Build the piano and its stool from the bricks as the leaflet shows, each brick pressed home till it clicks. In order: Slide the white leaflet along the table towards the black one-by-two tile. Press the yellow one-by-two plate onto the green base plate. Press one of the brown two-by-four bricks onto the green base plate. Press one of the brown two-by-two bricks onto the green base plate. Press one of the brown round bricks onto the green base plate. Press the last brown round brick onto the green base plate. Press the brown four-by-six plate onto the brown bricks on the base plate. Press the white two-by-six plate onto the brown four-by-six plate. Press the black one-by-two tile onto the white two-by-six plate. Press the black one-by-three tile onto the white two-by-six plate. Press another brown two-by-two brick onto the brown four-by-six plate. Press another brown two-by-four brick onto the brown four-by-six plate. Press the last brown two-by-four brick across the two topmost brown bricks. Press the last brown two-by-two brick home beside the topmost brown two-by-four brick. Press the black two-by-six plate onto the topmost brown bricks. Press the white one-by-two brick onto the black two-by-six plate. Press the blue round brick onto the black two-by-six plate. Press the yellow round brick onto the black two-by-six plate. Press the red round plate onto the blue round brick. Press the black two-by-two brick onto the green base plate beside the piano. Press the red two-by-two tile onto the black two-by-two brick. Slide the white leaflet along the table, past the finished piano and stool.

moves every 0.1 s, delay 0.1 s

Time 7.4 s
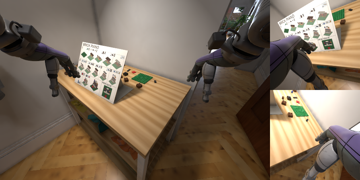C535 R552546323500600500507500600096t515488623i521606624m504606625r487607622e611528262 L441544326500600500493500400096t515512623i521394624m504394625r488393622e385534267 E504535

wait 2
Ri501500500r500489501
Ri502500500m501500500r500458494
Ri502500500m502500500r502437467
Rm502500500r503451448
Rr502479458
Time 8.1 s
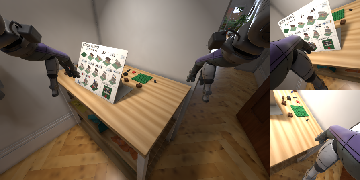C535 R552546323500600500507500600096t515488623i523605624m505606625r488561612e611528262 L441544326500600500493500400096t515512623i521394624m504394625r487393622e385534267 E504535

Rr501497480
Rr500499493
Ri500498501r500500495
R493498505499501502500t500506501i500491501m500494500 L500500497500507500500
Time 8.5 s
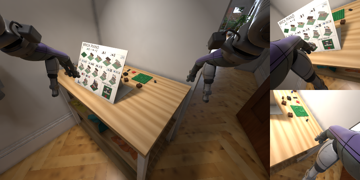C535 R552546323500600500507500600096t515488623i523606624m506606625r490540570e611528262 L441544326500600500493500400096t515512623i521394624m504394625r488393622e385534267 E504535

R481495512496503506500t500511501i500486501m500488500 L501501492499517500500
R470489516494505511500t500512501i501488500m500488500 L501501489499524500500
R463484517493508517500t500513500i501490500m500488500 L501499489500527500500
R461481517492510521500t500512500i500489500m500488500 L501498488500527500500
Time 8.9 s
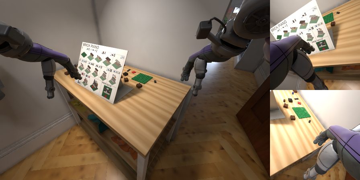C535 R545544327491599495511506599080t515498624i523592626m506596625r490540566e605527269 L442544323500600499471499404096t515512623i521394624m504394625r488393622e382534263 E504535

R461481517492511523500t500513500i500489500m500488500 L501498487500526499500
R462483516492512524500t500512500i500489500m500488500 L502498487500525499500
R462483515492512525500t500504500i500498500m500498500 L502497486500524500500
R462483516493512525500t501517497i499492498m500492498r500501498 L502497489500518500500
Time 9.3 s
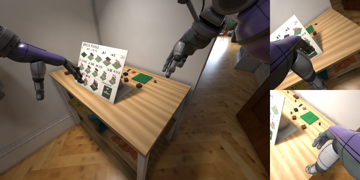C535 R526536334457589487522524594051t515513624i524578626m506581625r490540566e595526279 L442543318500600500436500423096t515512623i521394624m504394625r488393622e380535258 E504535

R462484515494511524500t500502500i500498500m500495500r500501500 L500499495
R464485514495509521500t500501500m500499500 L500500499500502500500
R468487512497507516500t501513498i500492499m500493499r500500499 L500500500
R473489510498506512500t500499500i500499500m500499500r500499500
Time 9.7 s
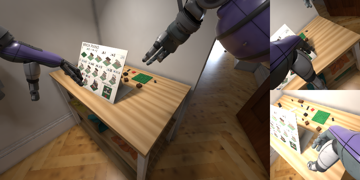C535 R508527340427567488525542587039t515520624i524574625m506575625r490541566e586528285 L443543315500600500424500435096t515512623i521394624m504394625r487393622e380535257 E504535

R479491508499504508500i500502500
R487494505499502505500
R495497502500501502500
hold
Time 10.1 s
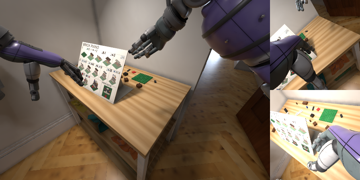C535 R498523344418557491524548584038t515521624i524574625m506574625r490540566e580528288 L443543315500600500424500435096t515512623i521394624m504394625r488393622e380535257 E504535

hold
hold
B501501499
B503505495
R500501500 B507511491
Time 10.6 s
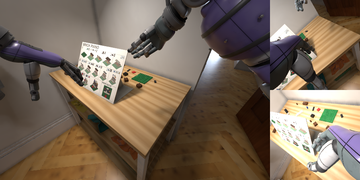C535 R498523344418556492525548584039t515520624i524574625m506574625r490540566e580528288 L443543315500600500424500435096t515512623i521394624m504394625r488393622e379535257 E504535

B510516486
B513520482
B516524479
B519528475
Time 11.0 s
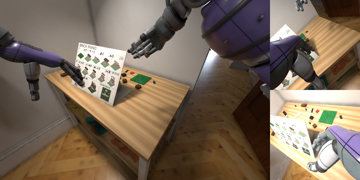C535 R498523344418556492525548584039t515520624i524574625m506574625r490540566e580528288 L443543315500600500424500435096t515512623i521394624m504394625r488393622e380535257 E504535

L499501501 B520531473
B522533470
B523534469
B524535468
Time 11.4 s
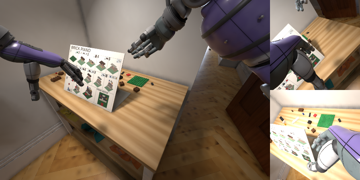C535 R498523344418556492525548584039t515520624i524574625m506574625r490540566e580528288 L443543315500600500424500435096t515512623i521394624m504394625r488393622e380535258 E504535

B524536468
B524536468
B523534470
B520531472
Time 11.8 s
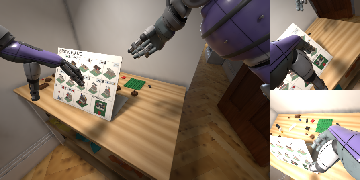C535 R498523344418556492525548584039t515520624i524574625m506574625r490540566e580528288 L443543315500600500424500435096t515512623i521394624m504394625r488393622e380535257 E504535

B519528474
B517525477
B514521482
B510516486
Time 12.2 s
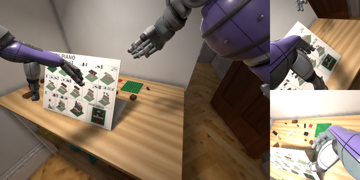C535 R498523344418556492525548584039t515520624i524574625m506574625r490540566e580528288 L443543315500600500424500435096t515512623i521394624m504394625r487393622e380535257 E504535

B507511490
B504506494
hold
hold
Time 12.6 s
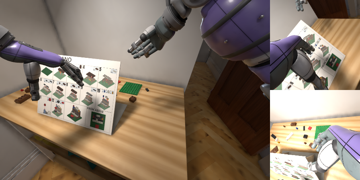C535 R498523344418556492525548584039t515520624i524574625m506574625r490540566e580528288 L443543315500600500424500435096t515512623i521394624m504394625r487393622e380535257 E504535

hold
hold
hold
R496511501
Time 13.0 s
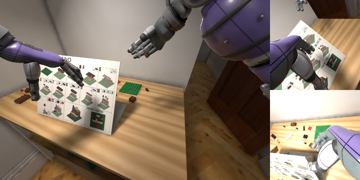C535 R498523344418556492525548584039t515520624i524574625m506574625r490540566e580528288 L443543315500600500424500435096t515512623i521394624m504394625r487393622e380535257 E504535

R493522501
R490521501
R490513499
R492506499
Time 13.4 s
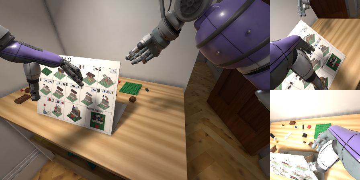C535 R496530345418556492525548584039t515520624i524574625m506574625r490540566e580532288 L443543315500600500424500435096t515512623i521394624m504394625r488393622e379535257 E504535

R497502499
hold
hold
hold
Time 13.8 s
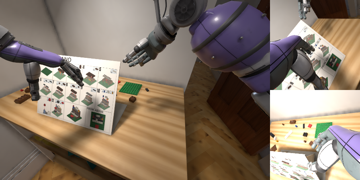C535 R494531344418556492525548584039t515520624i524574625m506574625r490540566e579533289 L443543315500600500424500435096t515512623i521394624m504394625r487393622e380535257 E504535

R489507500
R477515499
R472518498
R473517498
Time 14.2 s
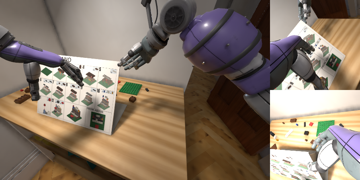C535 R487536344418556492525548584039t515520624i524574625m506574625r490540566e577534290 L443543315500600500424500435096t515512623i521394624m504394625r488393622e380535257 E504535

R478515498
R484511498
R491507498
hold
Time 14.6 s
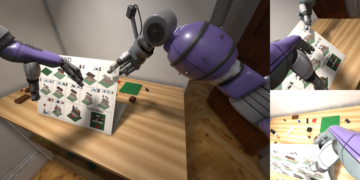C535 R479541343418556492525548584039t515520624i524574625m506574625r490540566e571537292 L443543315500600500424500435096t515512623i521394624m504394625r488393622e380535257 E504535

R500500500
hold
Rt500502500i500498500m500498500
Rt500504500i500495500m500496500
Rm500496500
Rt500503500i500495500m500496500
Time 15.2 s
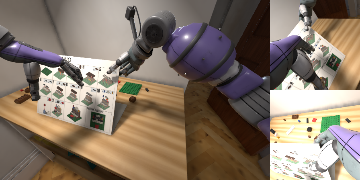C535 R478542343418556492525548584035t515521624i524572625m506572625r490540566e571537292 L443543315500600500424500435096t515512623i521394624m504394625r488393622e380535257 E504535

Rt500503500i500495500m500496500
Rm500496500
Rt500503500i500495500m500496500
Rt500503500i500495500m500496500
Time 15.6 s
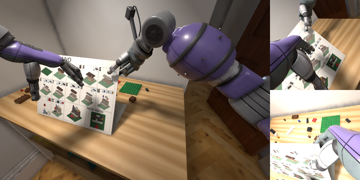C535 R478542343418556492525548584026t515525624i524566625m506567625r490540566e571537292 L443543315500600500424500435096t515512623i521394624m504394625r488393622e380535257 E504535

Rt500503500i500495500m500496500
Rt500503500i500495500m500496500
Rt500503500i500495500m500496500
Rt500503500i500495500m500496500
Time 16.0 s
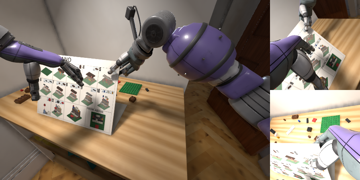C535 R478542343418556492525548584017t515528624i524560625m506562625r490540566e571537292 L443543315500600500424500435096t515512623i521394624m504394625r488393622e380535257 E504535

Rt499504500i500495500m500496500
Rt499504500i500495500m500495500
Rt500504500i500495500m500495500
Rt500504500i500499499m500495500
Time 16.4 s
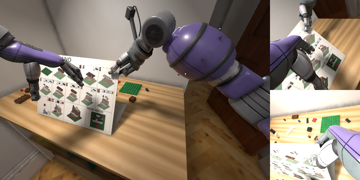C535 R478542343418556492525548584009t515532624i524555626m506557625r490540566e571537292 L443543315500600500424500435096t515512623i521394624m504394625r487393622e380535257 E504535

Rt500504500i500500499m500496500
Rt500504500
Rt500502500i499498500
Rt501506498i499496499m500497498r500501499
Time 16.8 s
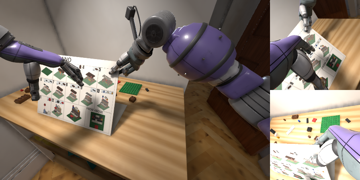C535 R478542343418556492525548584001t515536624i524553625m506552626r490540566e571537292 L443543315500600500424500435096t515512623i521394624m504394625r488393622e380535257 E504535

Rt501511496i498493498m500494497r500500497
Rt501513495m500494496r500500497
Rt501513495i498493497m499493496r500500497
Rr500500497
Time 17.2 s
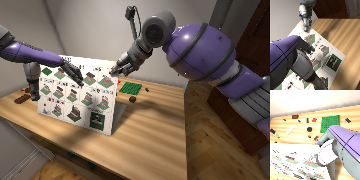C535 R478542343418556492525548584000t515538624i523551625m507551625r490540563e571537292 L443543315500600500424500435096t515512623i521394624m504394625r488393622e380535257 E504535

hold
Ri499493498m500494497r500501497
hold
R502500500
R511500497r500501498
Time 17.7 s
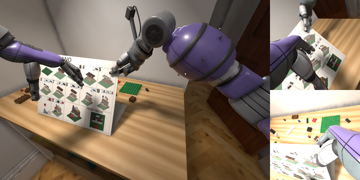C535 R478542343418556492525548584000t515538624i524551625m507551625r490541559e571537292 L443543315500600500424500435096t515512623i521394624m504394625r488393622e380535257 E504535

R522500493
R533500491
R540500489r500501498
R544499487
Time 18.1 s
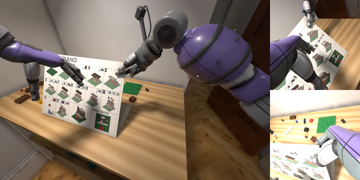C535 R487542341418556492525548584000t515537624i524551626m507551625r490542557e578538289 L443543315500600500424500435096t515512623i521394624m504394625r488393622e380535257 E504535

R545499487
R544500487
R544500487
R544499487
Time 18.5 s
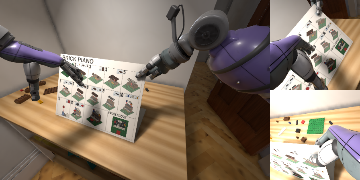C535 R506542335418556493525548584000t516537624i524551626m507550625r490543555e594541279 L443543315500600500424500435096t515512623i521394624m504394625r487393622e379535257 E504535

R543499488
R543500488
R544500487
R543500488
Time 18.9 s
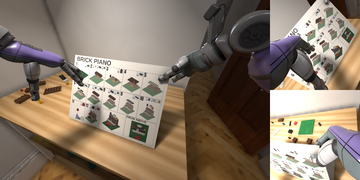C535 R526542329418556493525548584000t516537624i524551626m507550625r490543555e607542267 L443543315500600500424500435096t515512623i521394624m504394625r487393622e380535257 E504535

R543499488
R544499487
R543500487499500500500
R543500488
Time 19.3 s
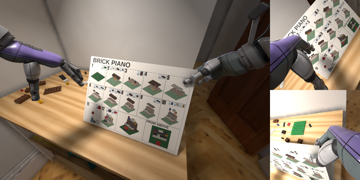C535 R545542324418556492525548584000t516537624i524551626m507550625r490543555e616541252 L443543315500600500424500435096t515512623i521394624m504394625r487393622e379535257 E504535

R541499489
R537499490
R530500491
R523500493
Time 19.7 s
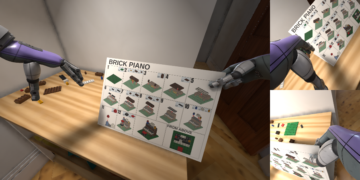C535 R562541319418556492525548584000t515537624i524551626m507550625r490543555e621539240 L443543315500600500424500435096t515512623i521394624m504394625r488393622e379535257 E504535

R516499496
R508500498
Rm499495498
hold
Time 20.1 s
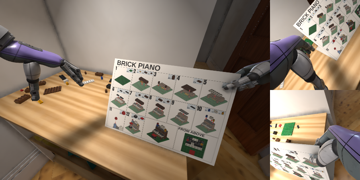C535 R570541316418556492525548584000t515537624i524551626m507550625r490543555e623537235 L443543315500600500424500435096t515512623i521394624m504394625r488393622e379535257 E504535

hold
R500499500t500507498i499496499m500498499
R501499500t501500500i500499500m501500500
R502499500t500499500i500501500m500501500
R503497500t500499499i500503500m500502499
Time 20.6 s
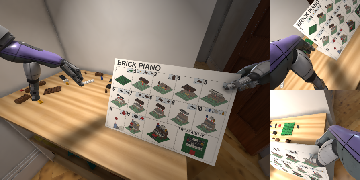C535 R570541316418556492525548584000t516536624i525551626m507551625r490543555e623537235 L443543315500600500424500435096t515512623i521394624m504394625r488393622e380535257 E504535

R510492501t500498499i500504500m500502499
R517488502m500503500e500495502
R524484503t500492501i500512500m500511501r500499504
R528481503t500487501i500516500m500516501r500499505
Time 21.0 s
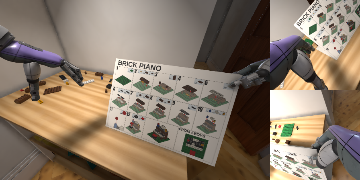C535 R574538317418556492525548584005t516534623i525555626m507553624r490543555e623536235 L443543315500600500424500435096t515512623i521394624m504394625r487393622e380535257 E504535

R523484502t500486501i499515499m500516500r500499505
R516489502t499492500m499510500r500499505
R508494501t499498500r500499505
Rr500499504
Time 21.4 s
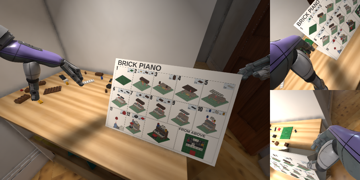C535 R584531318418556492525548584036t515520624i524572625m507571625r490541561e622535238 L443542315500600500424500435096t515512623i521394624m504394625r487393622e380535257 E504535

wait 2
Rr500500501
Li499500500m500507500r500502500
Li497500500m500533494r500520501
Li495500500m501555473r501551487
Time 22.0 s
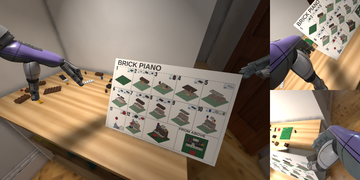C535 R585531318418556492525548584037t515521624i524573625m506572625r490540566e622535239 L443542315500600500424500435096t515512623i521394624m504396625r488394622e380535257 E504535

Lm502550457r502561457
Li497500500m502526462r502540448
Lm501508479r502514464
hold
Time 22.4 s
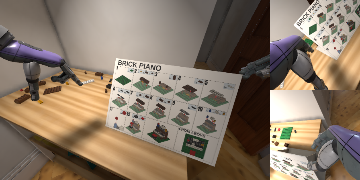C535 R585531318418556492525548584037t515521624i524573625m506572625r490540566e622535239 L443542315500600500424500435072t515512623i516396624m506455585r489459582e380535257 E504535

Lm500500495r500500494
E502500
Lm500500497 E519500
E548500
